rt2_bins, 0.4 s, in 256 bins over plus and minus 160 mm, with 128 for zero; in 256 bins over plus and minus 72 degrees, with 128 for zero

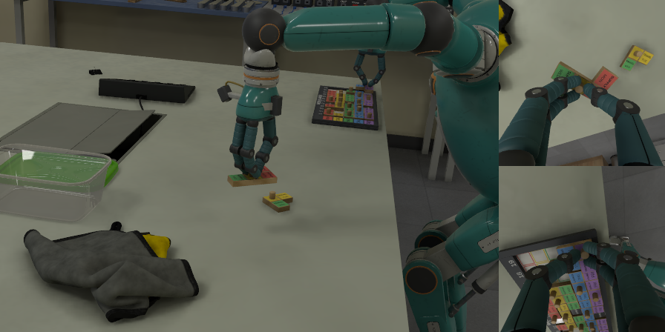R 418 -329 51, -1 -2 -100, -100 -9 1, 2, tips 0 -10 146, 12 10 147, -12 10 147. L 344 748 123, -1 0 -100, -23 -97 0, 2, tips 0 10 145, 12 -9 147, -12 -10 147. Base. Camera -70 1749 539, 36 -86 -36, -91 -41 7

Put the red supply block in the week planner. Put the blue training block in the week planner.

0 128 128 121 128 128 128 255 128 128 128 128 128 128 128 128 128 128 128 128 128 128 128 255 128 128 128 128 128 128 128 128 128 128 128 128
